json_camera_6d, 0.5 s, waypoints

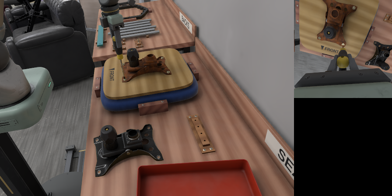R -122 -224 967, 11 81 58, 47 47 -75, 31. Base. Camera 624, -11 -81 -58
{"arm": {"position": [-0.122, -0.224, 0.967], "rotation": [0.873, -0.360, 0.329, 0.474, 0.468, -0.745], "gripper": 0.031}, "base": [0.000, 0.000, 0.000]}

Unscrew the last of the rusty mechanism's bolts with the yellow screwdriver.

{"arm": {"position": [-0.122, -0.230, 0.964], "rotation": [0.958, 0.066, -0.278, -0.263, 0.587, -0.766], "gripper": 0.021}, "base": [0.000, 0.000, 0.000]}
